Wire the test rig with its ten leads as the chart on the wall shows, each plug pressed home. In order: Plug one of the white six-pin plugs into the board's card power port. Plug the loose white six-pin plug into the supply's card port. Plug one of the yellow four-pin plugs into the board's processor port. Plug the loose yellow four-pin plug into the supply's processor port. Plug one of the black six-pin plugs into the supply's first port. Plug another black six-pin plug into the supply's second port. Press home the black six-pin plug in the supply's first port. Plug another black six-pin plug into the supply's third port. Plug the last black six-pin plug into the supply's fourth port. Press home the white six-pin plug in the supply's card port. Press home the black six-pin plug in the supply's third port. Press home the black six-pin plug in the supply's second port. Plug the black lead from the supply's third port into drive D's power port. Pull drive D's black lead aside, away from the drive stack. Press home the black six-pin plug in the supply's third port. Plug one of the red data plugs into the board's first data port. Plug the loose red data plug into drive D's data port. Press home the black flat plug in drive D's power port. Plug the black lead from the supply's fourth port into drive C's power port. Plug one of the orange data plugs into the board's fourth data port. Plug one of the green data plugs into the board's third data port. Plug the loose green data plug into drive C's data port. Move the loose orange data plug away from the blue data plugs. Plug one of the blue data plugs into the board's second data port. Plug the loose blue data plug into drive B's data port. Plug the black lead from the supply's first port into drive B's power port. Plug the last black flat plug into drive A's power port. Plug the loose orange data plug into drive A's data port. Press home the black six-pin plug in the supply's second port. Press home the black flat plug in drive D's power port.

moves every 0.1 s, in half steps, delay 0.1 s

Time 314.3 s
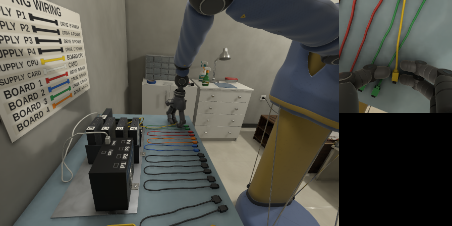C524 R513606453495600497452500588017t500478657i515517660m485518660e520465363

Ri500495500m500495501
Ri500494500m500495501
Ri500494499m500495500
Ri500494500m500495500
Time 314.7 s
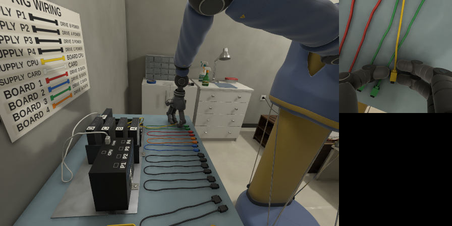C524 R513606453495600497452500588012t500477657i515510661m485512660e520465363

Ri500495500m500495500
Ri500495500m500495500
Rm500499500
Rt500507499i500496497m500497498
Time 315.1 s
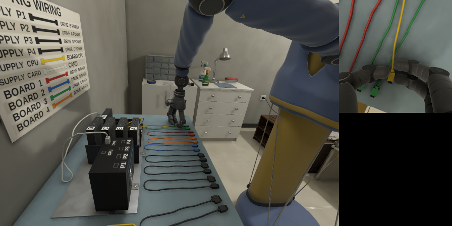C524 R513606453495600497452500588006t500477657i515505661m485507660e520465363

Rt500512497i500493495m500493496
Rt500515494i500490493m500490494
Rt500514495m500489494
Ri500491494
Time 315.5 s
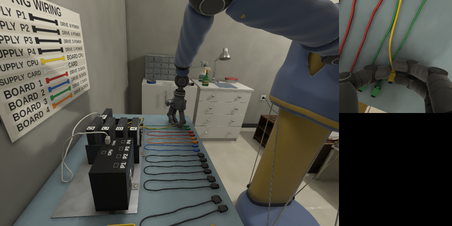C524 R513606452495600497452500588002t500480657i515502659m485507660e520465363

Rt500514495i500491495m500488494
Rt500514494
hold
hold
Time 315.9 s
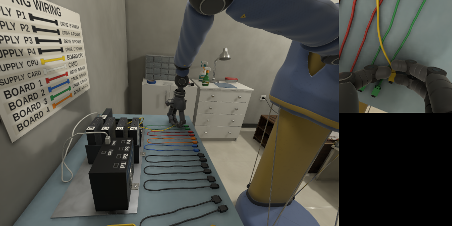C524 R513606452495600497452500588001t500480657i515500659m485508660e520464363

R501498504
R500492503
R499482501
R497470500
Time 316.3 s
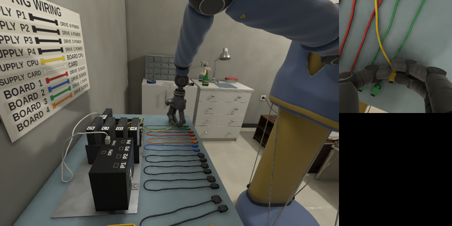C524 R512605453495600497452500588000t500481658i515500659m485508661e520464362

R496462499t500514493m500486492
R494462494
R497476497
hold
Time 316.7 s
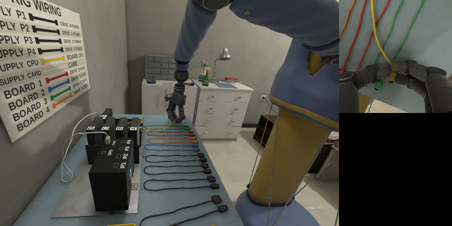C524 R511598452495600497452500588000t500482658i515500659m485508661e522462359

hold
hold
hold
hold
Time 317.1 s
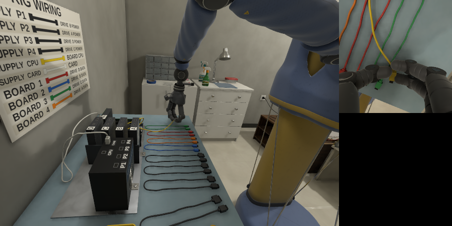C524 R511598452495600497452500588000t500482658i515500659m485508661e522462359

hold
hold
hold
hold
hold
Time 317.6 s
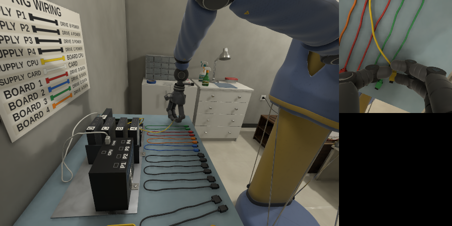C524 R511598452495600497452500588000t500482658i515500659m485508662e522462359

hold
hold
hold
hold
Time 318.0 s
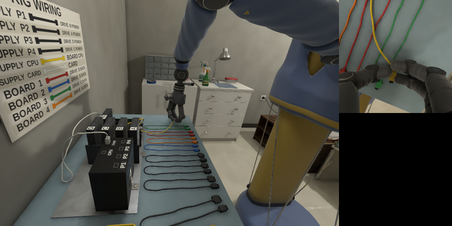C524 R511598452495600497452500588000t500482658i515500659m485508662e522462359

hold
hold
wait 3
R499476496514502506500
R496454490530504513500
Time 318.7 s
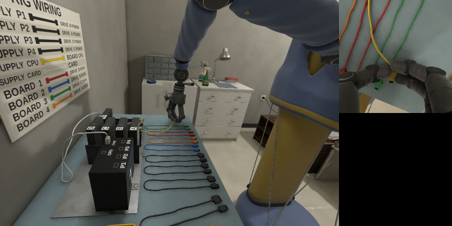C524 R511598452495600498452499588000t500482659i515499659m485508662e522462359

R496442484537506515500
R497444483538506513500
R495444486538506513500
R492444486538506513500e578490382
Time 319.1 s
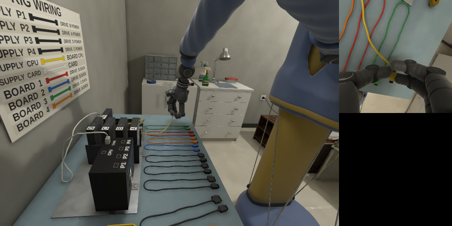C524 R509586450485596524457472586000t500482659i515499659m485508662e533455337

R487440484537506515500
R485438481537506515500
R483436480537508512500
R480436477537510512500
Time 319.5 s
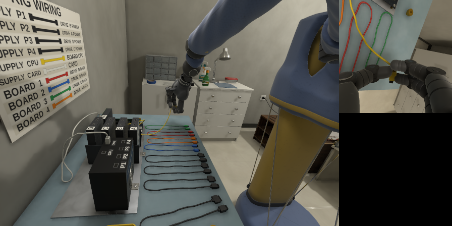C524 R506574447477585548465447577000t500482659i515499659m485509662e550454313

R476434476538510513500
R475432474538510513500
R473430473538510513500e584560423
R472428474538510513500
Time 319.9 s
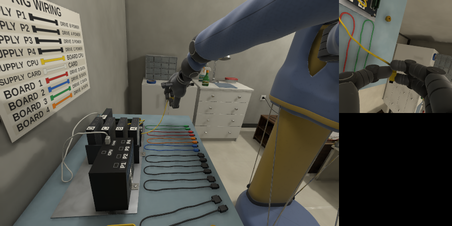C524 R501559442474567570476426562000t500482659i515499659m485509662e569463293

R469428474535510513500
R466426471535510513500
R461424468532510510500
R452420465528510509500e527540482
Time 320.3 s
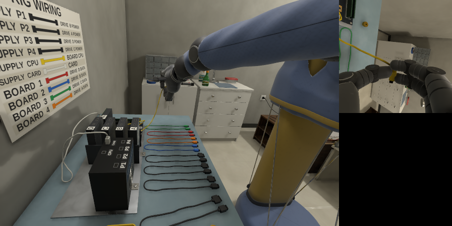C524 R493544436475545586487410543000t500482659i515499658m485509662e583475281

R444418463520510506500e509516494
R440420461514510503500e496508501
R440420461513510502500e489506506
R438420460513508502500e484508510
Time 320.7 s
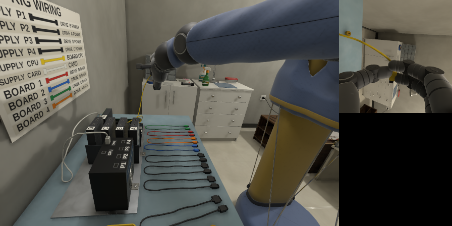C524 R481526427480532593493405531000t500482658i515496656m485509662e587479279

R437422458511508503500e479504512
R438420460513508504500e474506517
R437424461514510503500e466512519
R434426461513510502500
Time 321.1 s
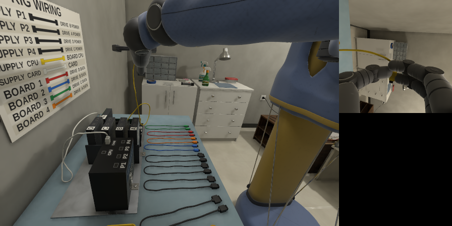C524 R467510418486523596497403523000t500482658i515495656m485509662e584478281

R428430458508506503500
R427442457504504501500
R423446455
R419454454
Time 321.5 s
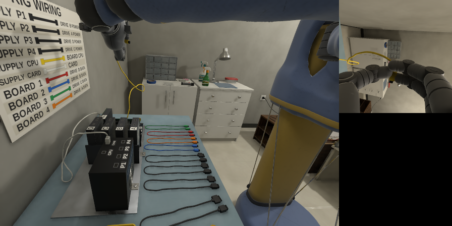C524 R451496408491518598499402518000t500482658i515495656m485509662e576477286

R417456452
R423462455
R452476474
R486490494501498501500
